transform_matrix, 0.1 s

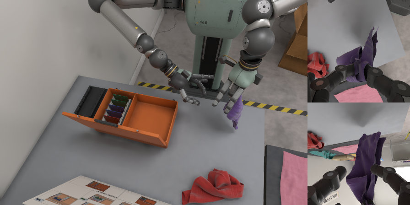R 520 2 166, 25 81 -53, -96 30 0, 36, tips 0 -28 145, 23 103 129, 0 26 146, -23 103 129. L 546 127 262, 3 -2 -100, -85 53 -4, 0, tips 0 10 143, 23 -87 141, 0 -6 144, -23 -77 145. Base. Camera 1040 25 896, -51 -23 -83, -29 95 -9
right matrix: -0.159 -0.955 0.249 0.520 -0.510 0.295 0.808 0.002 -0.846 0.001 -0.534 0.166; gripper: 0.036; thumb: 0.000 -0.028 0.145; index: 0.023 0.103 0.129; middle: 0.000 0.026 0.146; ring: -0.023 0.103 0.129
left matrix: -0.533 -0.845 0.033 0.546 -0.846 0.533 -0.018 0.127 -0.002 -0.038 -0.999 0.262; gripper: 0.000; thumb: 0.000 0.010 0.143; index: 0.023 -0.087 0.141; middle: 0.000 -0.006 0.144; ring: -0.023 -0.077 0.145
base: 0.000 0.000 0.000

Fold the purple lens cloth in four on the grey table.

right matrix: -0.168 -0.950 0.263 0.518 -0.498 0.312 0.809 0.004 -0.851 0.005 -0.525 0.169; gripper: 0.037; thumb: 0.000 -0.029 0.145
left matrix: -0.390 -0.921 0.023 0.546 -0.921 0.390 -0.010 0.127 0.000 -0.025 -1.000 0.262; thumb: 0.000 -0.008 0.134; index: 0.023 -0.089 0.140; middle: 0.000 0.018 0.130
